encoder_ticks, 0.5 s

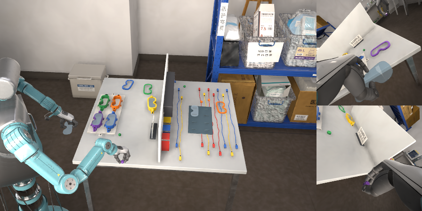R joints 30 28 -33 95 20 -68 28, 532 -213 92, 0 -1 -100, 100 9 0, 12, tips 15 33 125, 21 60 126, 4 60 126. L joints 31 65 -67 130 19 -54 53, 351 214 92, 0 0 -100, -92 39 0, 19, tips 16 -22 106, 17 -70 108, 6 -44 68. Torso joints 389. Base. Camera 69 -1464 1483, 39 70 -60, 87 -49 1
2386,2370,1672,3130,2276,1269,2369,12,15,33,125,21,60,126,4,60,126,2401,2784,1287,3530,2266,1436,2656,19,16,-22,106,17,-70,108,6,-44,68,389,0,0,2048

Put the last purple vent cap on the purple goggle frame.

2387,2368,1672,3129,2276,1268,2370,0,15,42,123,21,56,124,4,56,125,2401,2785,1287,3528,2268,1438,2655,5,16,-25,105,17,-66,106,6,-44,68,389,19,69,2024
